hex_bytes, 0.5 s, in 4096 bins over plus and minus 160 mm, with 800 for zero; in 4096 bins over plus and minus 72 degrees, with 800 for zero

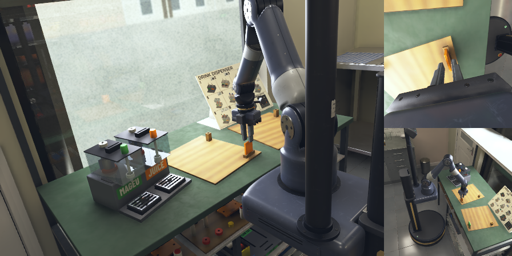R 158 533 1163, 0 100 -1, 70 0 -71, 20. Base. Camera 620, -5 37 93, 99 13 0

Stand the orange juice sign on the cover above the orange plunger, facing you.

80080A94B800800800D15800800800
